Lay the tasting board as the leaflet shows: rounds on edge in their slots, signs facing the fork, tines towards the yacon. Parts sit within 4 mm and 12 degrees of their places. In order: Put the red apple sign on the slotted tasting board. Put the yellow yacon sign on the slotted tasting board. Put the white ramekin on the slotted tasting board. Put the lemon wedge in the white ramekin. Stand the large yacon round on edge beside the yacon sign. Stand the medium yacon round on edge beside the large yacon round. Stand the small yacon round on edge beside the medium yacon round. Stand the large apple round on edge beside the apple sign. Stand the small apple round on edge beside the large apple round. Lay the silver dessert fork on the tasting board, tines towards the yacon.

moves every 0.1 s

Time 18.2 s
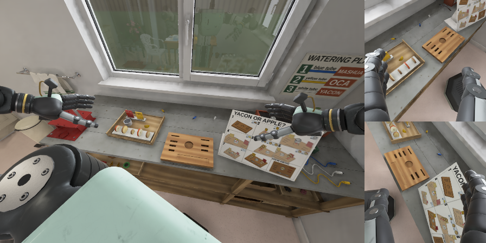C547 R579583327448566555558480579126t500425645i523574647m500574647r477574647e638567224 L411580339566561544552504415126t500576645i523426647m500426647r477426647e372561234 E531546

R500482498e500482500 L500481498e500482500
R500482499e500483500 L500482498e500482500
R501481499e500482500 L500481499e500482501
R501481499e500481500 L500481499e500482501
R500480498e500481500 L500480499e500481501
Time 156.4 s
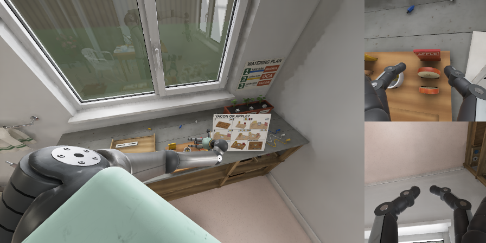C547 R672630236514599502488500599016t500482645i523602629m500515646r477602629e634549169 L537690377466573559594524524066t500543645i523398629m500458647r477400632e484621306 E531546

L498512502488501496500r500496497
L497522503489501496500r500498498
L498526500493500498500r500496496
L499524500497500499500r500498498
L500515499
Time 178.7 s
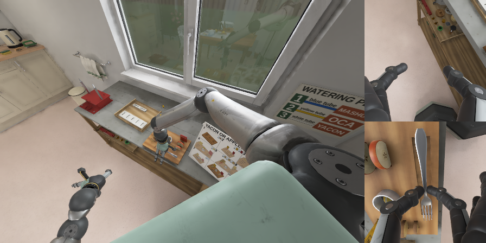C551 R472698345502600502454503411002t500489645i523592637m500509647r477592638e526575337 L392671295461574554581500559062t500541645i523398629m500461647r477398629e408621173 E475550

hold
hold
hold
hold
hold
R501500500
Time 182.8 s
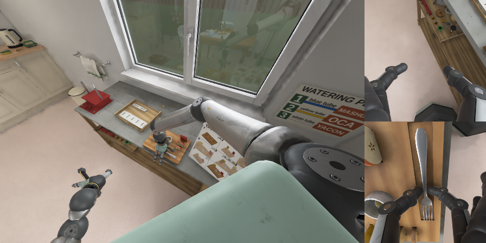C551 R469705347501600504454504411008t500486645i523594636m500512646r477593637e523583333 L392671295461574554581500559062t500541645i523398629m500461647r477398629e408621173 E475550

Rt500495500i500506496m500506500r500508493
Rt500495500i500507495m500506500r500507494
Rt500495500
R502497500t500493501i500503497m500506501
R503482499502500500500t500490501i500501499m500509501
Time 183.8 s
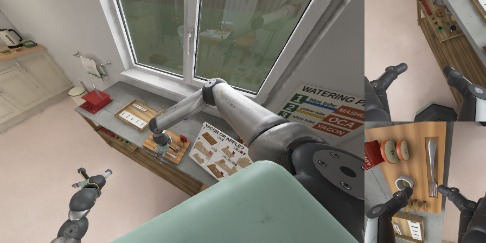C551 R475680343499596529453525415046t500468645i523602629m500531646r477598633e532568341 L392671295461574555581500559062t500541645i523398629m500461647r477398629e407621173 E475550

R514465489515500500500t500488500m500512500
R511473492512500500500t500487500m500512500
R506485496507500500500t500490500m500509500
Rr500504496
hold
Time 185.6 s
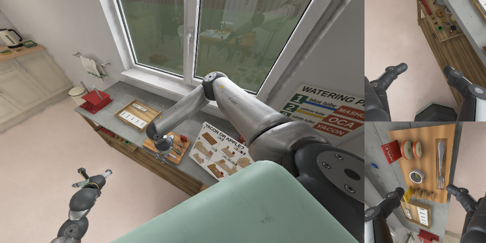C551 R479671340499591542453537420074t500454645i523602629m500545646r477598633e531563341 L392671295461574554581500559062t500541645i523398629m500461647r477398629e408621173 E475550

hold
hold
hold
Rr500506494
hold
Rr500504496
Rr500504496
hold
Rr500504496
hold
hold
hold
Rr500504496
hold
hold
hold
Rr500506494
hold
Rr500504496
Rr500504496
hold
Rr500504496
hold
hold
hold
Rr500504496
hold
hold
hold
Rr500506494
hold
Rr500504496
Rr500504496
hold
Rr500504496
hold
hold
hold
Rr500504496
hold
hold
hold
Rr500506494
hold
Rr500504496
Rr500504496
hold
Rr500504496
hold
hold
hold
Rr500504496
hold
hold
hold
Rr500504496
hold
hold
hold
Rr500504496
hold
hold
hold
hold
Rr500504496
hold
hold
hold
Rr500504497
hold
hold
Rr500504496
hold
Rr500504497
Rr500502498
Rr500504496
Rr500502498
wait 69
done
